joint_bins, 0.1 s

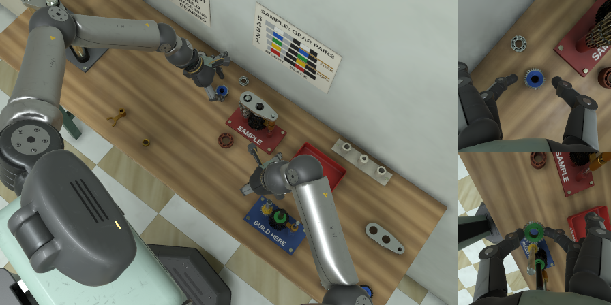R joints 59 23 -72 101 -81 -24 163, 464 16 149, 4 30 -95, 99 -10 1, 30, tips 0 -26 145, 23 86 141, 0 22 146, -23 87 141. L joints 66 57 -102 81 -29 1 161, 600 337 41, 36 -30 -88, -64 -77 0, 58, tips 0 39 145, 23 -102 129, 0 -37 146, -23 -103 129. Torso joints 875. Base. Camera 154 -229 1448, 22 26 -94, 76 -65 0

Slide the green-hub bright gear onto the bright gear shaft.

141 139 119 138 133 142 123 31 128 128 128 128 126 129 128 127 128 128 126 129 128 128 128 128 128 128 128 120 128 128 128 128 128 128 128 128 128 128 128 128 128 128 128 128
